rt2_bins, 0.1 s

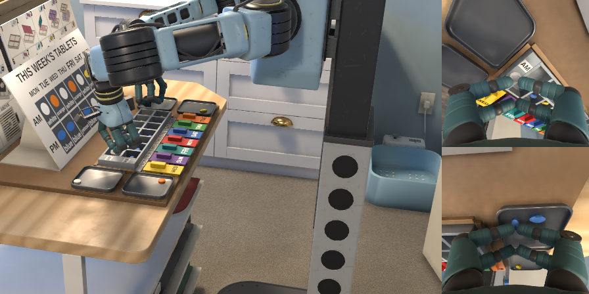R 427 -202 799, -28 1 -96, -3 -100 0, 1, tips 19 -8 109, 19 9 109, -19 9 109, -19 -9 109. L 393 157 834, -13 -13 -98, 72 -70 0, 5, tips 19 11 110, 19 -11 110, -19 -8 109, -19 7 109. Base. Camera -85 1421 1492, 17 -88 -43, -98 -21 3

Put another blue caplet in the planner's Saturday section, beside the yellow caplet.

0 128 128 128 128 128 128 255 128 125 127 128 132 128 128 127 128 128 129 128 130 123 126 128 128 128 255 128 128 128 128 128 128 128 128 128 128 128 128 128 128 128
